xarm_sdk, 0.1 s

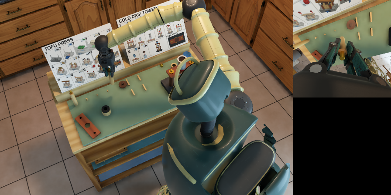R 786 -114 237, 0 1 -100, -83 -56 0, 20. Base. Camera -193 465 1627, 42 -36 -83, -71 -70 -6
arm.set_servo_cartesian([786.1, -113.7, 236.9, -179.7, 0.5, -56.1])
arm.set_gripper_position(153)
base.move(0.0, 0.0, 0.0)

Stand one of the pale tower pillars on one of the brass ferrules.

arm.set_servo_cartesian([759.1, -154.7, 257.5, -180.3, 0.6, -56.1])
arm.set_gripper_position(79)
base.move(0.0, 0.1, 0.0)
